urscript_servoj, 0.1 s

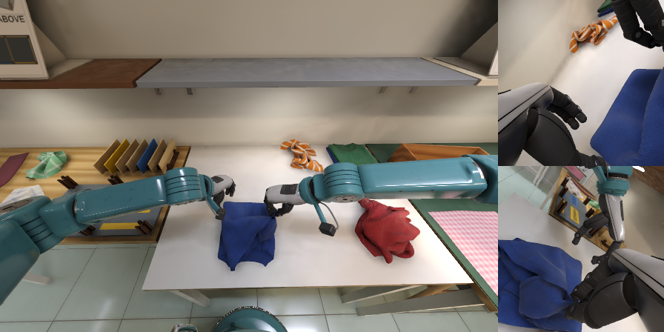R joints 95 49 -110 125 57 -32 25, 406 -80 885, 4 9 -100, 42 90 10, 0, tips 15 36 125, 21 49 125, 4 47 125. L joints 66 37 -78 121 33 -74 57, 458 72 868, 0 0 -100, -90 43 0, 52, tips 15 -13 124, 21 -80 125, 4 -80 125. Torso joints 282. Base. Head -1 46. Camera 158 -1 1339, 70 -1 -72, -2 -100 0
servoj([1.6571, 0.8555, -1.9229, 2.1829, 0.9959, -0.5658, 0.4326]) # right
rq_move(255) # right
set_thumb([0.015, 0.036, 0.125]) # right
set_index([0.021, 0.049, 0.125]) # right
set_middle([0.004, 0.047, 0.125]) # right
servoj([1.1479, 0.6447, -1.3542, 2.1043, 0.5802, -1.2981, 0.9920]) # left
rq_move(117) # left
set_thumb([0.015, -0.013, 0.124]) # left
set_index([0.021, -0.080, 0.125]) # left
set_middle([0.004, -0.080, 0.125]) # left
set_torso([0.282])
set_base([0.000, 0.000, 0.0000])
set_head([-0.0172, 0.8005])

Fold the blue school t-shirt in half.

servoj([1.6631, 0.9127, -1.9426, 2.2555, 1.0117, -0.5208, 0.3609]) # right
set_thumb([0.019, 0.070, 0.109]) # right
set_index([0.018, 0.027, 0.113]) # right
set_middle([0.005, 0.037, 0.119]) # right
servoj([1.1481, 0.6441, -1.3545, 2.1044, 0.5798, -1.2993, 0.9923]) # left
